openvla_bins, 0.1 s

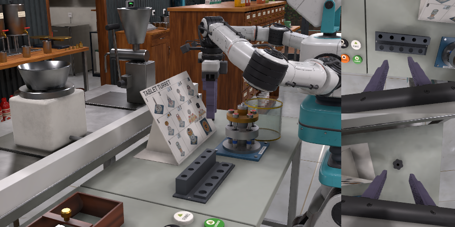R 186 -129 1937, 2 96 29, 65 -23 73, 62. L 127 -6 1270, 2 96 29, 20 -29 94, 54. Base. Camera 614, -2 -96 -29

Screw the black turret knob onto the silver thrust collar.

128 139 132 128 128 128 124 128 128 128 128 128 128 107 128 128 128
